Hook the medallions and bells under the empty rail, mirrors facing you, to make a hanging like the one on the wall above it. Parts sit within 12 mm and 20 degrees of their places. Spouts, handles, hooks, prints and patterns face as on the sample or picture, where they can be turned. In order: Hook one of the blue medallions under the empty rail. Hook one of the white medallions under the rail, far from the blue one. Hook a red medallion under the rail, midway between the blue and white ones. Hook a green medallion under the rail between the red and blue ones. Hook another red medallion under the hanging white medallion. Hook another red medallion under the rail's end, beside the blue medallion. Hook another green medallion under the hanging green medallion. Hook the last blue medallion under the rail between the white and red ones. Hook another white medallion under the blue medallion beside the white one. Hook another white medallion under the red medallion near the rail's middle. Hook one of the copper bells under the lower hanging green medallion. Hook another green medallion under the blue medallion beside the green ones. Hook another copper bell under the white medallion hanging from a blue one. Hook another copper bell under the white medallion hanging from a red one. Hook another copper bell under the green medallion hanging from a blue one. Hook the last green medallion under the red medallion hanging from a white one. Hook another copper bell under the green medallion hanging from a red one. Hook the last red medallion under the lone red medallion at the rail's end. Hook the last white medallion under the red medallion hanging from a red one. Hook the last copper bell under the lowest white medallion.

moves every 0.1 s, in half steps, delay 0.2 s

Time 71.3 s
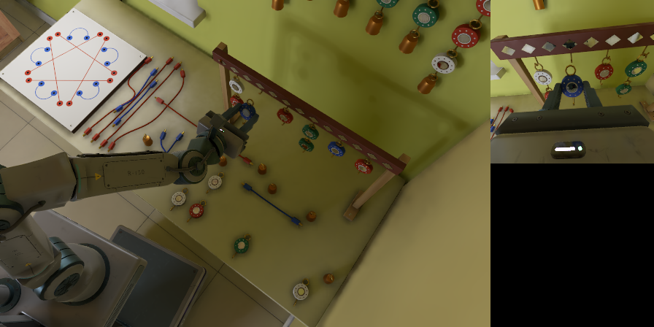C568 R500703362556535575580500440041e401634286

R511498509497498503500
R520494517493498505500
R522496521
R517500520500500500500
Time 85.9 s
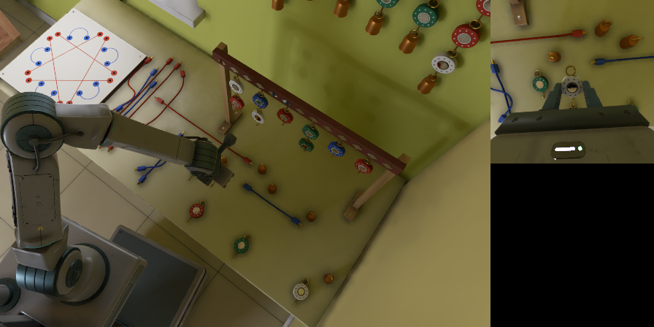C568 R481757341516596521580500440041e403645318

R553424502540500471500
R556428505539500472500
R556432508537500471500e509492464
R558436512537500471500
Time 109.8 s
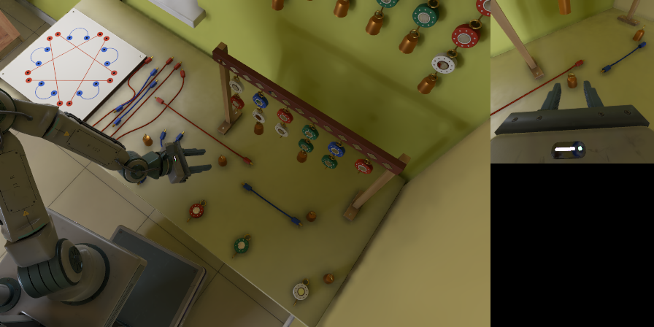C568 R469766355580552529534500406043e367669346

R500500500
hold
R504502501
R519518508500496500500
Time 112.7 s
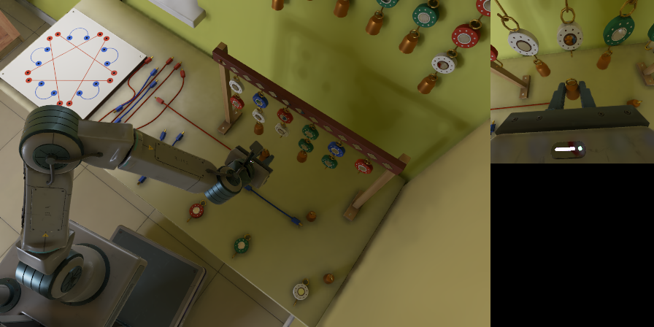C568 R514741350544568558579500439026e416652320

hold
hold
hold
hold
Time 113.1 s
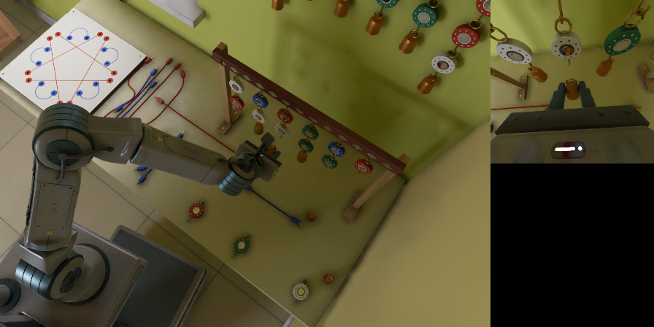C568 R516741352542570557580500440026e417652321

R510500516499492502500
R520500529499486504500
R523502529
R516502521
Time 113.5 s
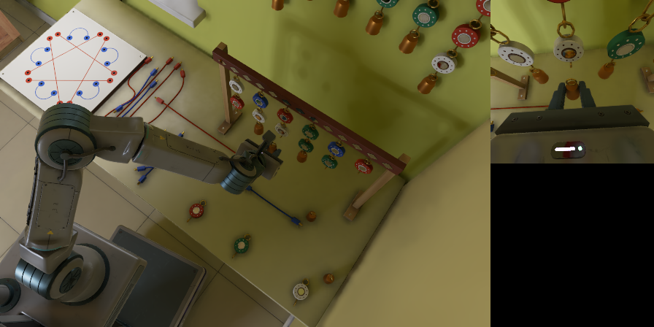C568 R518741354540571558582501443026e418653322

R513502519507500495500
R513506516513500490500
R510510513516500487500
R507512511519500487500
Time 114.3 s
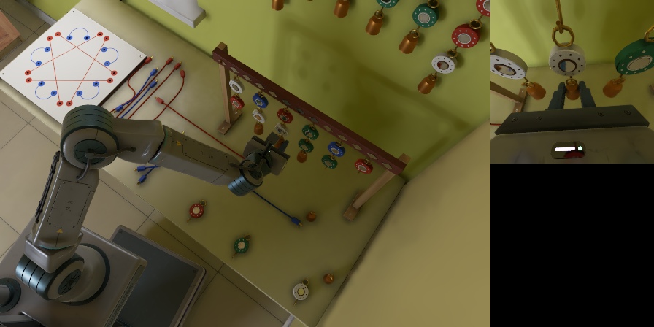C568 R523744361545555570584500445038e426659324

hold
R497498497
R481494476
R464488449
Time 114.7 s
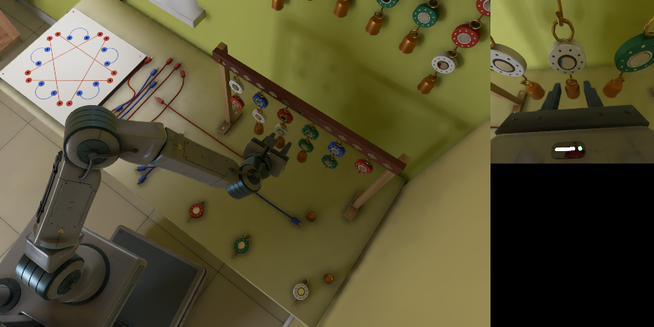C568 R523744361546554571584500446043e426660324

R466490428
R480496418500498497500
R499508411e522500479
R515518403497496497500
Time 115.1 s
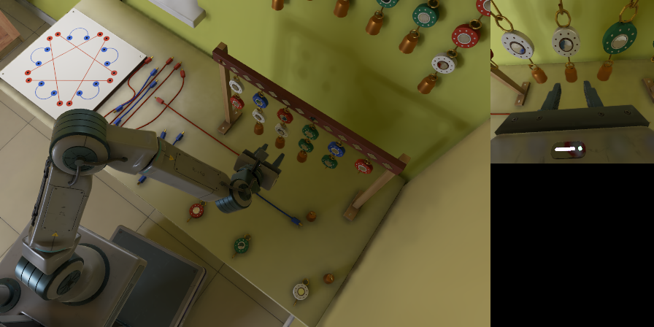C568 R517743347546553571584499446043e424654318

R531526403497492497500
R539528405501488498500
R544532409503486500500
R547536415500486500500
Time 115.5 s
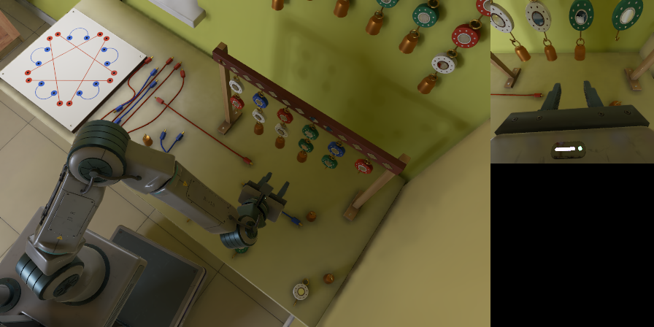C568 R522747327543553573587497451043e437659313

R551542420500484500500
R556546427503482500500
R561554436504482501500
R560558453504482501500
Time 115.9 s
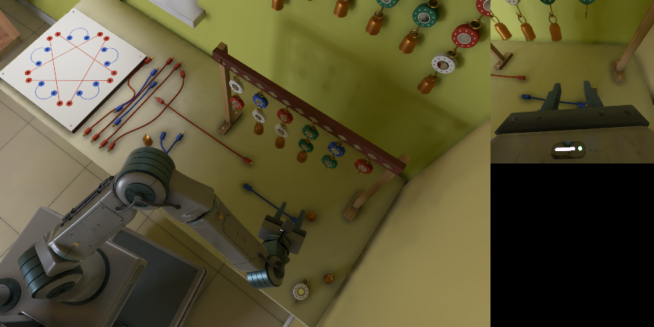C568 R534756310534552578592498461043e456673304

R545554483504486501500
R529542506504492501500
R514522511503496500500
R503508505
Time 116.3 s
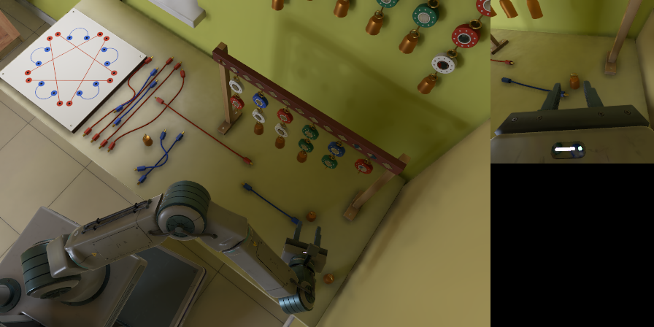C568 R544767305524550583596500472043e468689295

hold
hold
hold
hold
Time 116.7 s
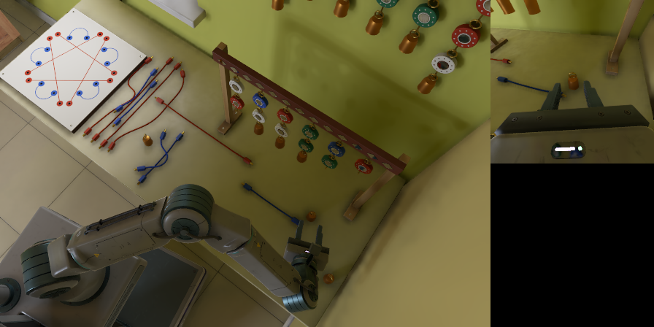C568 R544768305524549584596500472043e468690295

R508518522500504500500
R515538544500508500500
R516542550499506502500
R512532536
R508520522
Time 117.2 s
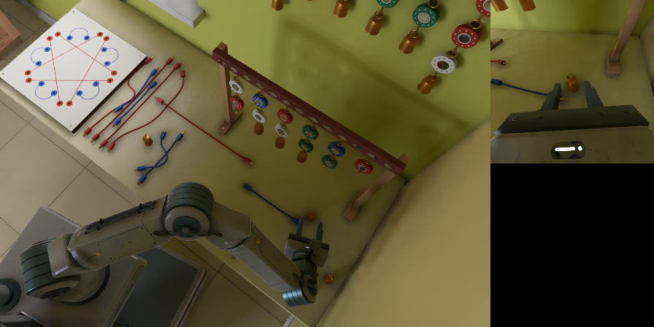C568 R546774311527550583595500469043e469693299

R503514515
hold
hold
R501498498500502500480
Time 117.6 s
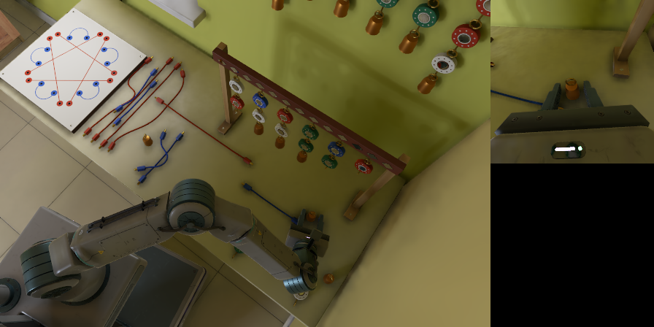C568 R547778316527550582595500469043e469696300

hold
R500500500
hold
R500498500501500498495
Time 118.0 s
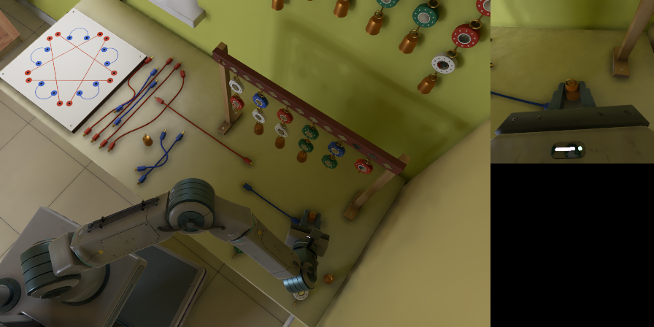C568 R548778316528550582595500468026e469696300

R500486500
R498470499500500500500e491484508
R496448502497500500500
R493430502494504501500
R489414504491510505500
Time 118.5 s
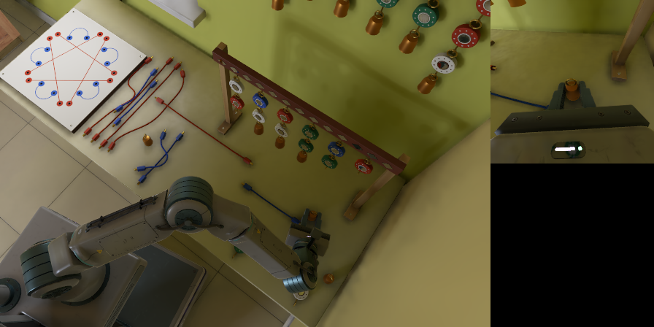C568 R547772316528550582595500468026e467692301

R483410504488516508500
R481410513484520510500
R482414522483524512500
R494426539481528510500
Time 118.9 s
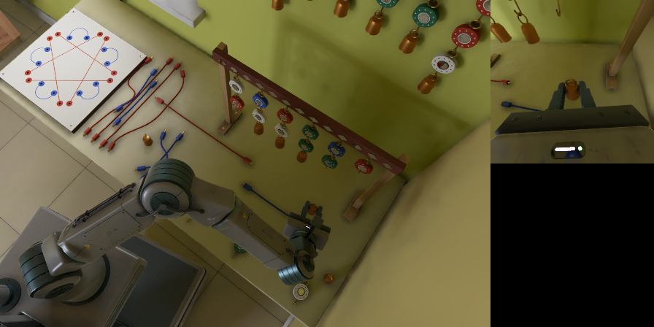C568 R544753317534558574590501457026e455675307

R506442552481528510500
R518470554485520506500
R522492542492510501500
R515504523
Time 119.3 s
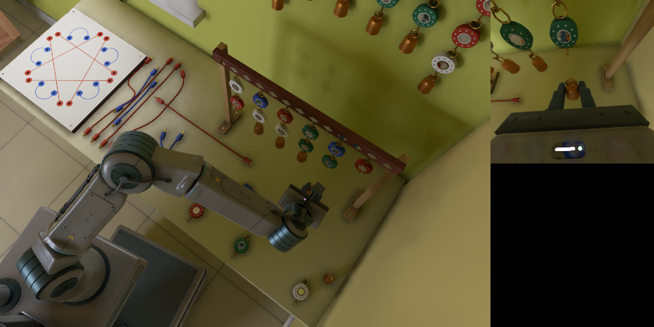C568 R545740327542570558581500441026e442667316

hold
hold
R500500500
R502500501
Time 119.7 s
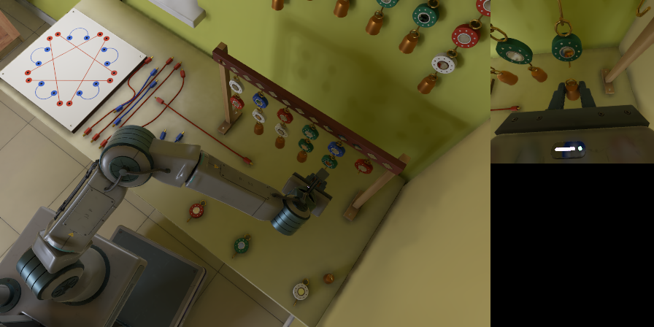C568 R546741330543570557580500440026e442668318

R507498511497500503500
R513498519
R515502523497500503500
R515504520500500500500e508518512
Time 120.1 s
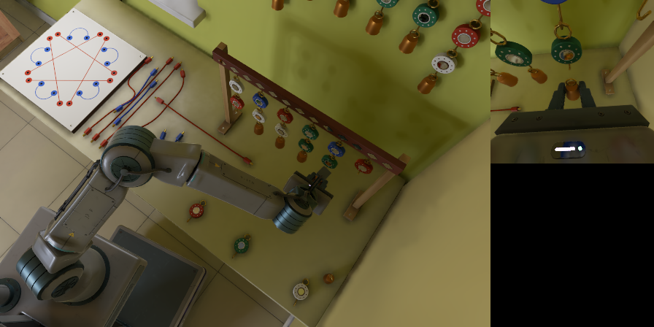C568 R548741332542571556580500440026e443669319

R515504520507500495500
R513506519512500489500
R510510510517502486500
R506512508520500485500
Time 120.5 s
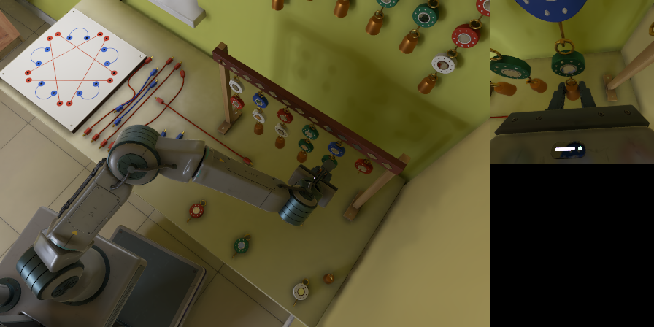C568 R551742336544568559580500440026e445672320

R506510508519500487500
R506508505516500487517
R503504503509500492500
hold
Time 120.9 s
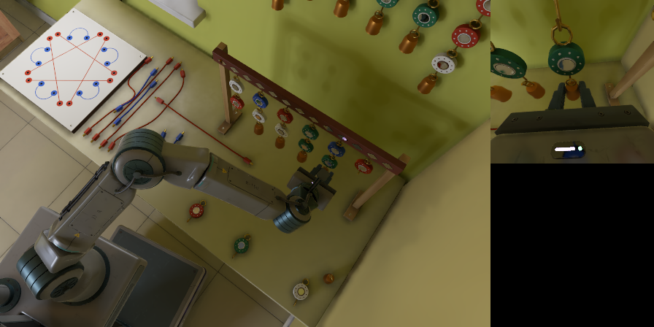C568 R553744338550555567580500440028e447673318

hold
R495500496
R479494475
R460488451500500500516
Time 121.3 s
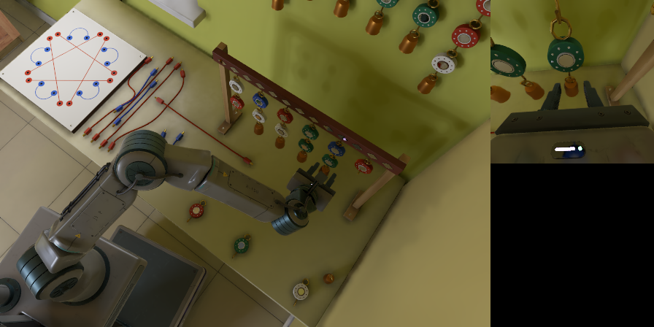C568 R553744338551553568580500440043e447673318

R444488436495500506500
R434496432485500511500
R420506431475498518500
R408516429468498526500e454462506
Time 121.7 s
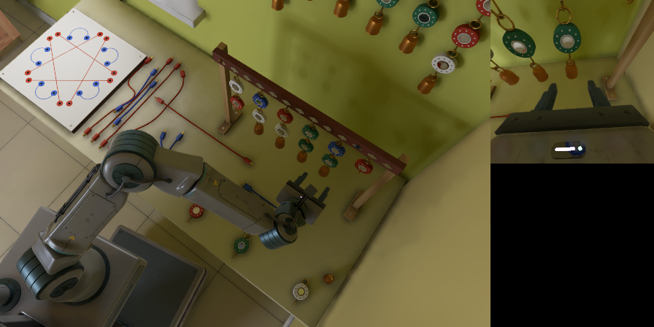C568 R542743325549558565580500440059e442665314

R405524429463500529500e453472516
R407530433460500529500e455480520
R409534440460500529500e461490525
R414536444462500531500e470500533
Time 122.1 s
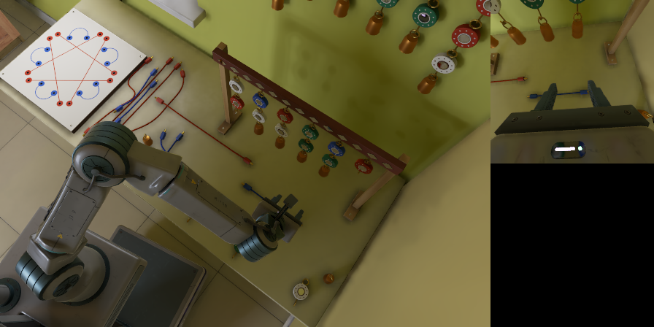C568 R522747310536580548580500440059e432658316

R417542447460500532500e477514541
R420548449459500531500e484526547
R426558452460498529500e494540555
R434564458463498529500
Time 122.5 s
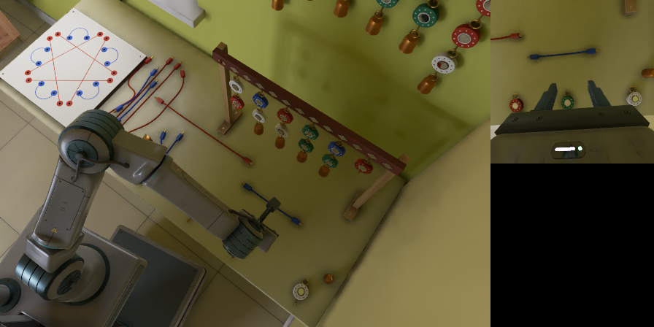C568 R504756299517596523580500440059e426660324

R455564470471500523500
R474556484480500515500
R488534493489500507500
hold
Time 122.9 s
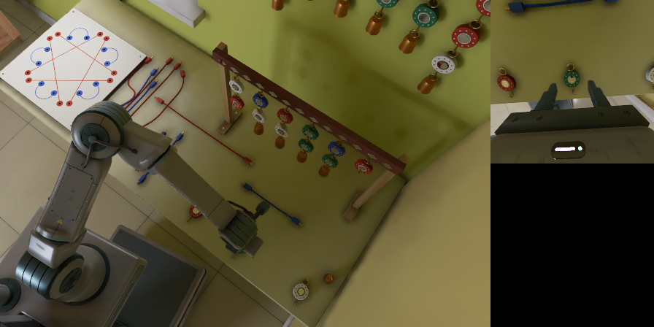C568 R494769292501600502580500441059e428669333

hold
hold
hold
hold
R501524498
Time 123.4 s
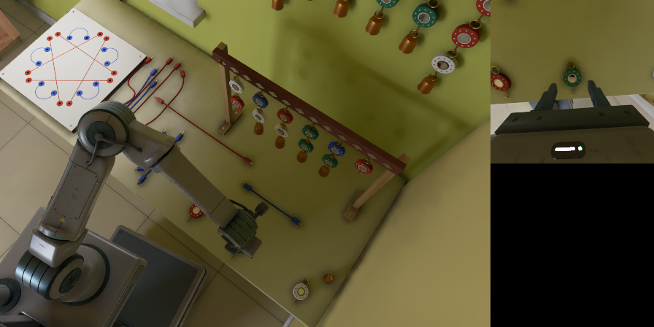C568 R494771292500600500580500441059e428671334

R501548498
R501550498
R500538500
R500526500
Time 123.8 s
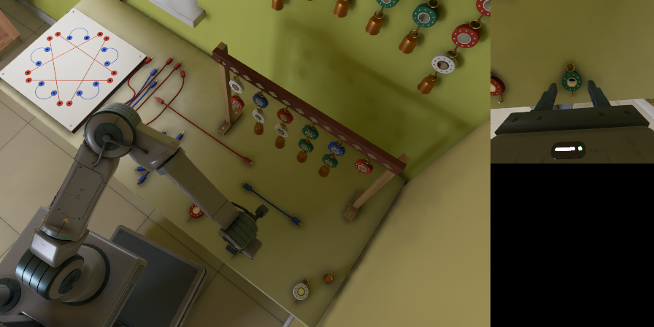C568 R494778292500600500580500441059e432674335

R500516500500500500478
hold
hold
hold
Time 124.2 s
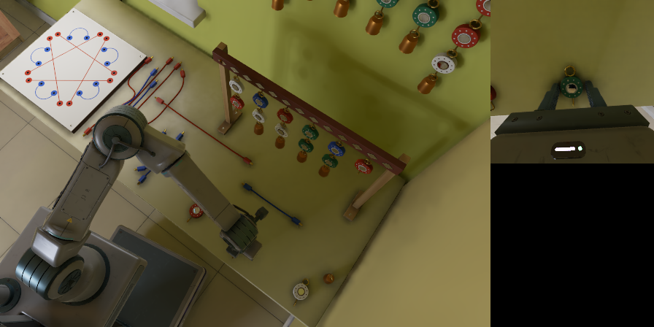C568 R494782292500600500580500441041e434676335

R500498500
R500486500500500500496e495500503
R499470504501500498500
R493448521508500494500
R489428538517500488500
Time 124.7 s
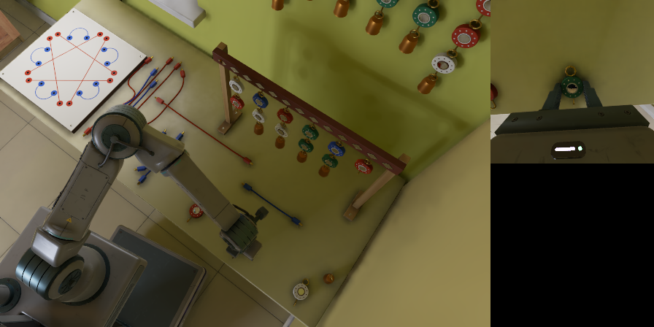C568 R494779292501600500580500441041e432675335

R483424564527500480500
R480430587533500476500e417416465
R477438600539500472500e415422458
R477444603539500472500
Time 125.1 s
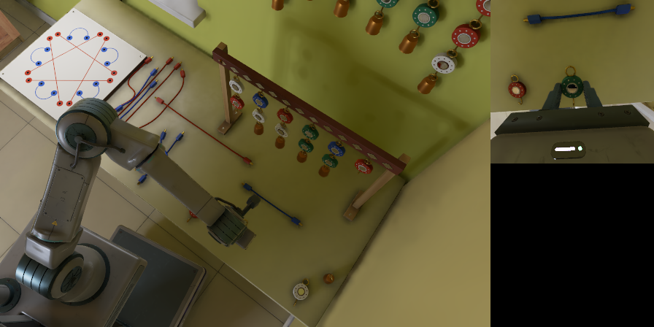C568 R491764305514597518580500440041e418658329

R478450604537500471500
R480454608537500471500
R481458611539500472500e453468466
R482460610539500472500e460488492
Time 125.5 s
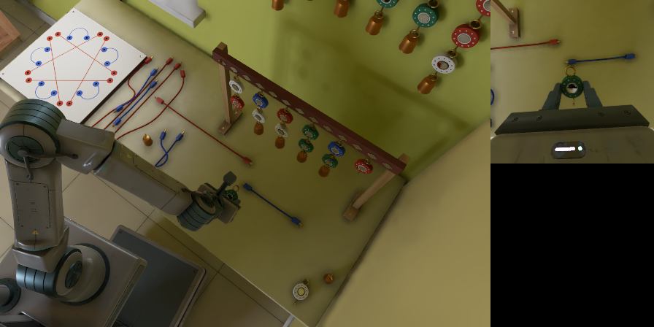C568 R486753328533583544580499440041e402645318

R485464612540500471500e465506520
R491466612538500469500e471522544
R499472614538500469500
R506480612537500471500
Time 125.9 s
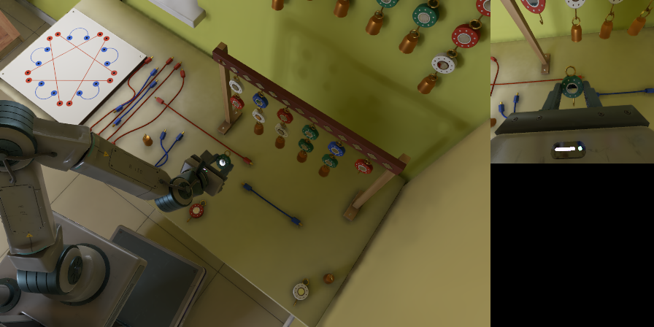C568 R482745352548559565580500441041e394646321

R516490591531502479500
R519498562519502487500
R513500531511500493500
hold
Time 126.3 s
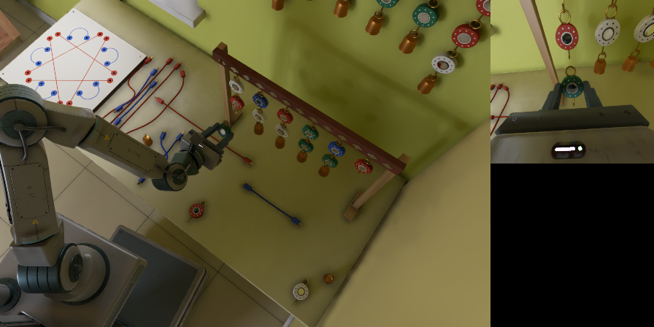C568 R484742371556536575580500440041e392656335

R502498501
hold
R503500500
R511496506496500502500
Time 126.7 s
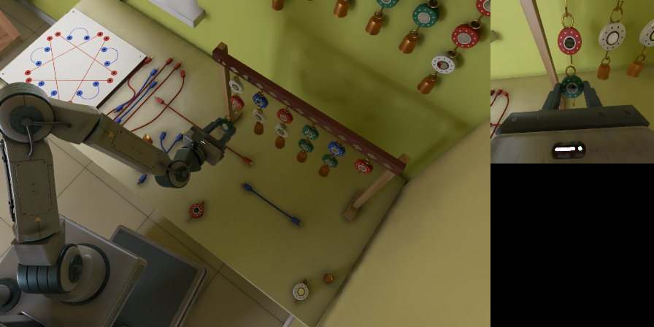C568 R485742373556534575580500440041e393657336

R518494515493500505500
R519496521
R518502522
R516506521508500494500
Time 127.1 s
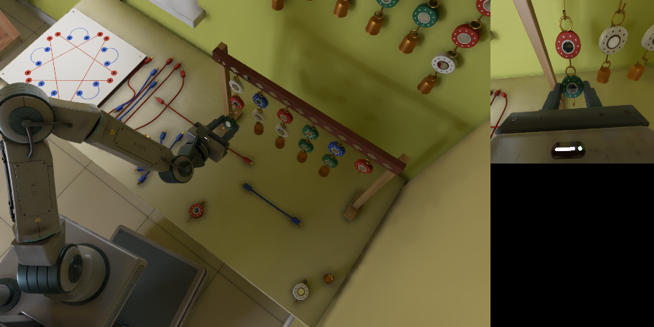C568 R488741375555538574580500440041e394657336

R515510520519500487500
R512514517525500482500
R511516515528500479500
R511514509526500478500
